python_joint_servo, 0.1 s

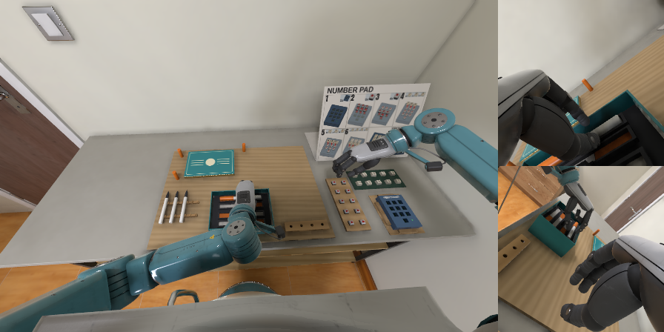R joints 37 60 -29 87 111 -81 -76, 434 -325 953, 1 20 -98, 7 98 20, 26, tips 15 26 124, 24 67 125, 6 67 125. L joints 29 11 -75 112 -33 -88 77, 411 -22 883, 40 -8 -91, -92 -6 -40, 6, tips 16 -32 124, 16 -61 126, 7 -45 62. Torso joints 342. Base. Camera 132 -5 1391, 62 -4 -78, -6 -100 0
right.servo_j([0.644, 1.053, -0.505, 1.524, 1.943, -1.420, -1.332])
right.gripper.move(0.026)
right.move_thumb(0.015, 0.026, 0.124)
right.move_index(0.024, 0.067, 0.125)
right.move_middle(0.006, 0.067, 0.125)
left.servo_j([0.502, 0.197, -1.301, 1.954, -0.569, -1.543, 1.347])
left.gripper.move(0.006)
left.move_thumb(0.016, -0.032, 0.124)
left.move_index(0.016, -0.061, 0.126)
left.move_middle(0.007, -0.045, 0.062)
torso.move(0.342)
base.move(0.000, 0.000, 0.000)

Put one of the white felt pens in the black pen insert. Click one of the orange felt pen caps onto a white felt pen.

left.servo_j([0.511, 0.189, -1.286, 1.993, -0.556, -1.578, 1.311])
left.gripper.move(0.010)
left.move_thumb(0.015, -0.029, 0.125)
left.move_index(0.016, -0.062, 0.126)
left.move_middle(0.006, -0.045, 0.062)
